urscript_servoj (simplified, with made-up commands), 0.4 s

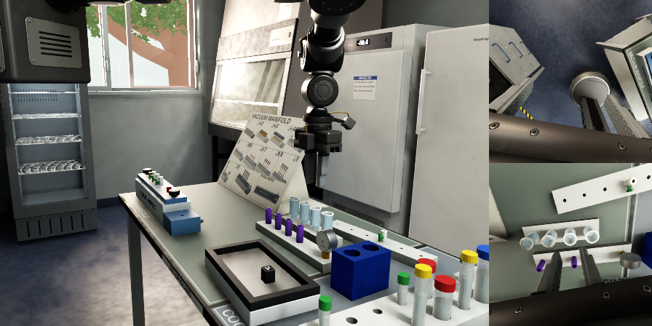R joints 94 76 -122 95 -62 -1 -31, 392 -578 145, 0 0 -100, -64 -77 0, 28. L joints -34 145 30 103 -60 37 144, 503 384 452, 0 0 -100, 0 -100 0, 110. Torso joints 864. Base. Camera -502 -669 362, 94 28 -20, 29 -96 0
right: servoj([1.6417, 1.3191, -2.1330, 1.6614, -1.0774, -0.0224, -0.5483])
right: rq_move(190)
left: servoj([-0.5961, 2.5294, 0.5169, 1.8050, -1.0422, 0.6443, 2.5214])
left: rq_move(0)
set_torso([0.864])
set_base([0.000, 0.000, 0.0000])

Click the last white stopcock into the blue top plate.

right: servoj([1.6035, 1.3678, -2.1346, 1.3140, -1.0549, 0.1364, -0.9076])
set_base([0.000, 0.000, -0.0002])
